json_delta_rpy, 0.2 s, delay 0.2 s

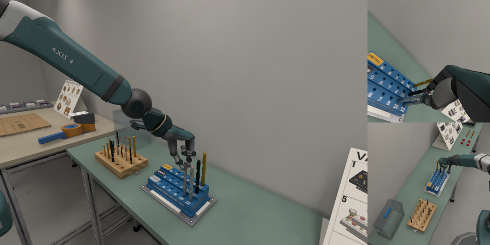R 443 -421 163, -7 -26 -96, 86 -50 8, 0, tips 15 35 124, 16 55 126, 7 45 63. Base. Camera 15 -613 460, 85 40 -33, 44 -90 2

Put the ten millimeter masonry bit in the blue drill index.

{"arm": {"position": {"x": -0.9, "y": 0.6, "z": -3.5}}}
